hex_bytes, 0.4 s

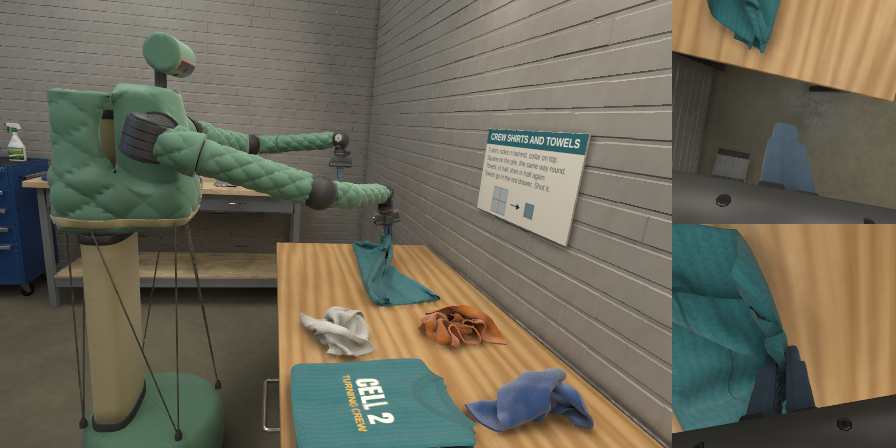R 272 492 1756, 21 98 3, 97 -21 14, 6. L 40 285 2011, 4 97 -26, -99 0 -14, 0. Base. Camera 1387, 2 24 97, 100 -7 0

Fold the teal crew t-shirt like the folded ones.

82A81F6F3800800800F627CD6AD93C7FA9B17FFE1B800800800
